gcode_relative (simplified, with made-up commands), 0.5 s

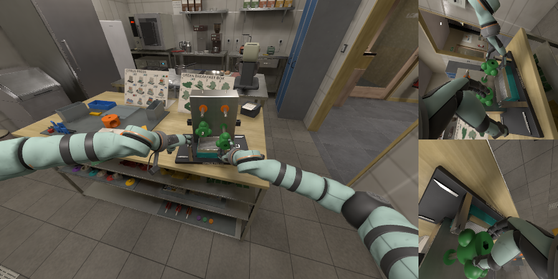R 627 -52 135, 99 11 3, -3 50 -87, 44, tips 13 11 105, 18 67 105, 4 68 105. L 559 134 179, 52 13 -84, -49 85 -18, 68, tips 13 1 104, 18 -80 105, 4 -80 105. Base. Camera 158 3 548, 78 3 -63, 3 -100 0

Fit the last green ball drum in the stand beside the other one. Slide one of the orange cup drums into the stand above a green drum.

T1 G91 G1 X0.1 Y0.3 Z-0.1 A0.0 B0.0 C0.0 S29.3
T2 G91 G1 X-35.9 Y27.0 Z13.5 A-5.7 B18.7 C6.1 S68.3
